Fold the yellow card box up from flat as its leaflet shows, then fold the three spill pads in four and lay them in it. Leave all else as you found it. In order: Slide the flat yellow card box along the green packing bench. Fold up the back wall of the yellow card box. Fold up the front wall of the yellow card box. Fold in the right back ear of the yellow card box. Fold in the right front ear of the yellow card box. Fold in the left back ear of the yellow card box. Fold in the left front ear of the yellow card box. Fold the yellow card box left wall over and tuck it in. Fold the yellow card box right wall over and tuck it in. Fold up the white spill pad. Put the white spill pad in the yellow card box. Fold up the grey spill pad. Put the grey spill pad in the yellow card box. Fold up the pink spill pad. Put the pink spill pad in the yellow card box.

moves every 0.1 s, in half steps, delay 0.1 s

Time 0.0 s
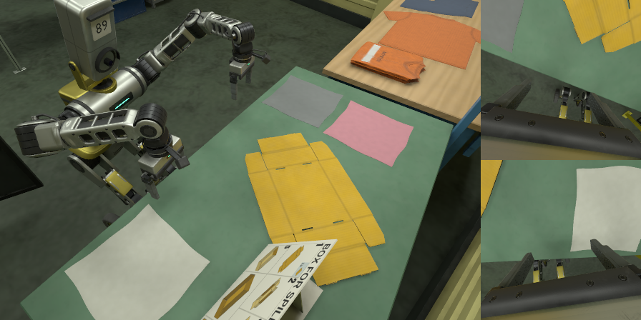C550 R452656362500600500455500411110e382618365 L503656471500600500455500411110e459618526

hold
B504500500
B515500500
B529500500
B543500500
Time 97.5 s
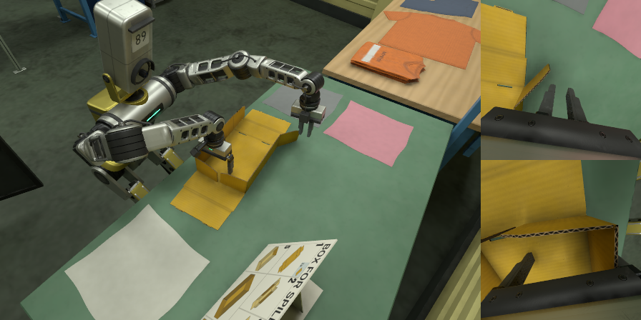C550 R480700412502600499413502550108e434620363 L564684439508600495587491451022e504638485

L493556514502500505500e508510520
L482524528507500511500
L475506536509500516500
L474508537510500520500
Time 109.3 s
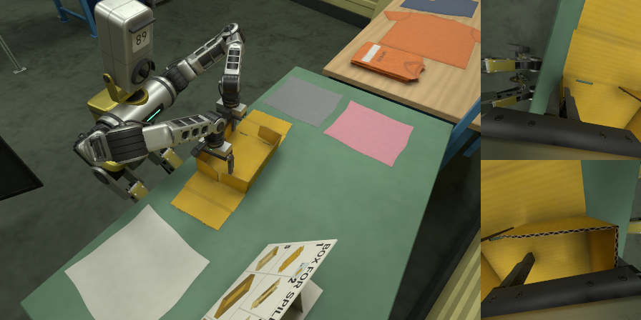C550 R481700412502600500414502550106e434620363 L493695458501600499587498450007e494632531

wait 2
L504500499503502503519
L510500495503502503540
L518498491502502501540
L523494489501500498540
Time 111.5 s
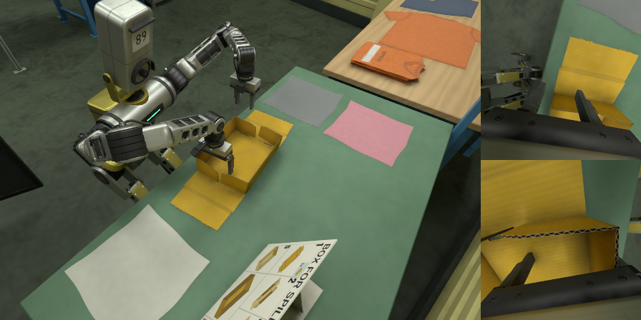C550 R481700412502600500414502551106e434620363 L506678476502600498585498447057e486637545

R492524497504490508500 L489504530489526490497
R493524495503488510500 L487504530489526490500
R493524495503486510500 L490506528489526488497
R491524495503486510500 L493508527491526488500
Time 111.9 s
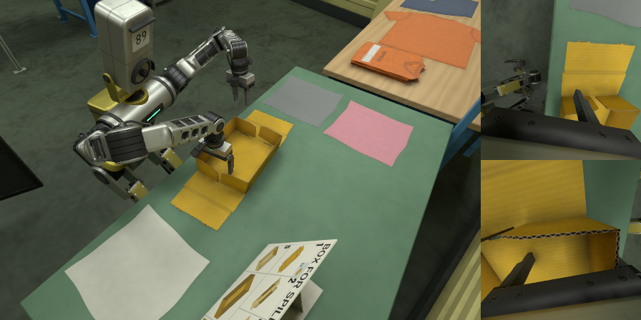C550 R481700412502600500413502549106e434620363 L503678483509599488573486433051e480647555

R492524493503486510500 L495508526491526490500
R492524493503486510500 L498508525489526490500
R494524494503486510500 L501508522489526490496
R494524494503486510500 L503508520488526492500
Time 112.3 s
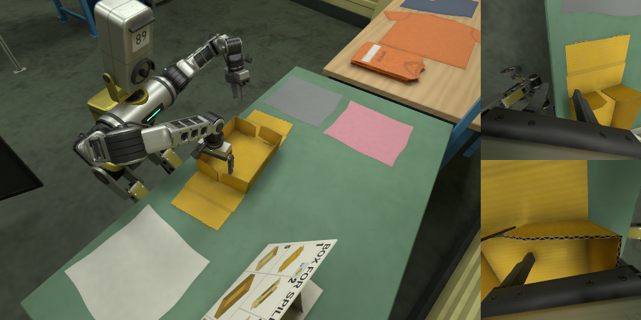C550 R480700411502600500410502544106e433620362 L501680489514597478557474422048e472658562

R494524494503486510500 L504508518487526495500
R492524493503486510500 L504510518486526497500e473550510
R492524493503486510500 L505512517486526497495e477548505
R494524494503486510500 L505514517485526499500
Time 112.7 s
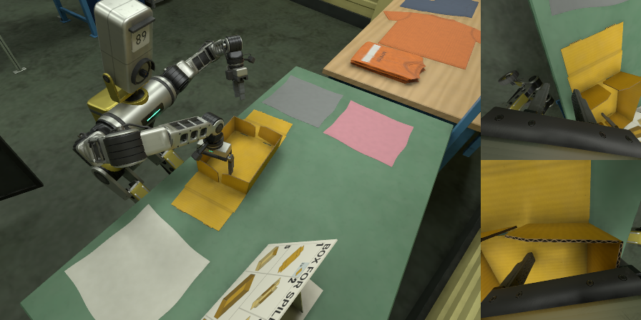C550 R480700411502600500408502539106e433621360 L502681493513593466539464415044e466669565

R493524495 L505514517485526499500
R495524496503490510500 L504518518485526499500
L504518518485526499497
L507520517487526500500
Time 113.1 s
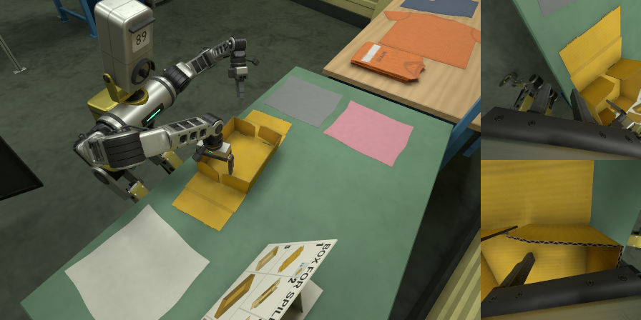C550 R480700410502600500406502535106e433621360 L502684497507588454522454414039e460678566

L507520517487526500500e480514503
L504522518485526499500e478512503
L504522518485526499496e482514502
L507524517486526497500e490516499
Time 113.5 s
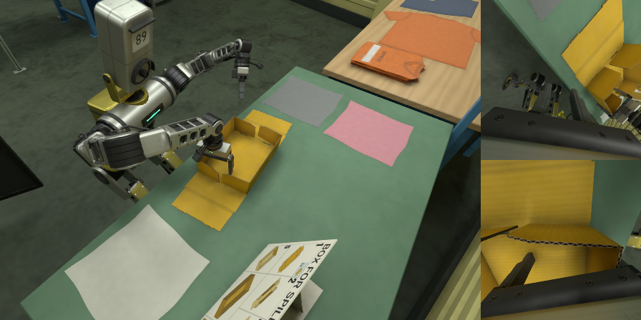C550 R480700410502600500406502535106e433621360 L503688501497583444505444417036e456682567

L507524517486528497500
L507526517485528499500
L507528517485526499500
L507528517485526499500
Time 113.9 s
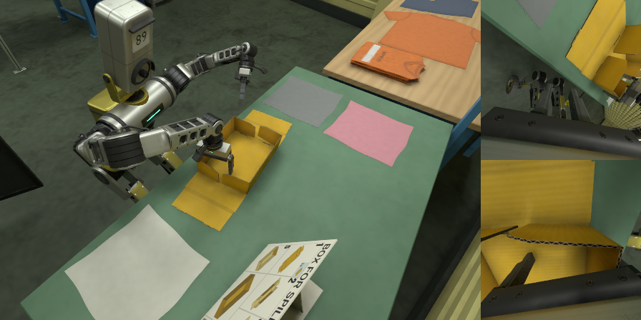C550 R480700410502600500406502535106e433622360 L504693505486576437488435425032e454685566

L505526515487524500497e499488504
L505518510492514499500e501482504
Le499492502
hold
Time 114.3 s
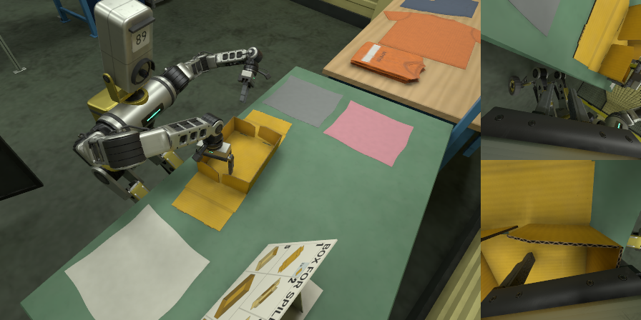C550 R480700410502600500406502535106e433621360 L505698508476570433476429434029e453683567

hold
hold
hold
R494522498503496510510
R493522502503500510500
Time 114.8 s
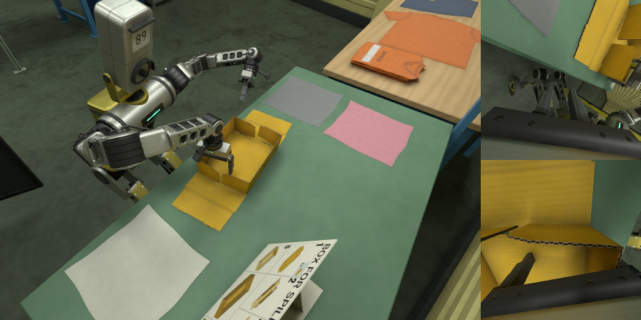C550 R480700410502600500406502535106e433621360 L505698508476570433476429434029e453683567

R489522507503504510500
R485522512503510510500
R479522518503514510500
R473520522503516510500 L500500500500502500500
